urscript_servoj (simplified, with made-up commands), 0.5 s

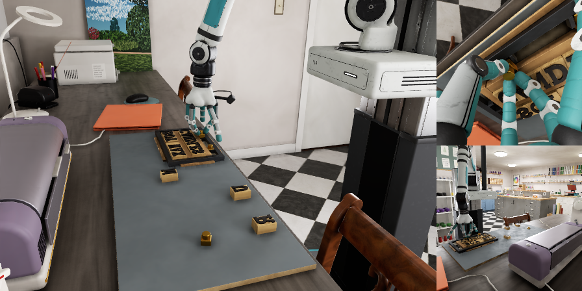R joints 30 43 116 3 19 -39, 463 -223 52, 4 0 -100, 99 10 4, 13, tips 0 -14 146, 99 -32 139, 8 12 147, -8 12 147, -100 -32 139. Torso joints 762. Base. Camera 622 858 436, -18 -91 -37, -98 19 1
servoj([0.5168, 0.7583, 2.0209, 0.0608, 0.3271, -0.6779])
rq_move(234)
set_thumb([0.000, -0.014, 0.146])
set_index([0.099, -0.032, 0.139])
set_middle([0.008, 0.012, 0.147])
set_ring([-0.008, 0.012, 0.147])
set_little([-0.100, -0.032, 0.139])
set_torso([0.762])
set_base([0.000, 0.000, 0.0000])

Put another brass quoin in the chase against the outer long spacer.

servoj([0.5183, 0.7742, 2.0188, 0.0656, 0.3130, -0.6843])
rq_move(232)
set_thumb([0.000, -0.015, 0.147])
set_middle([0.008, 0.013, 0.147])
set_ring([-0.009, 0.013, 0.147])
set_little([-0.101, -0.033, 0.139])
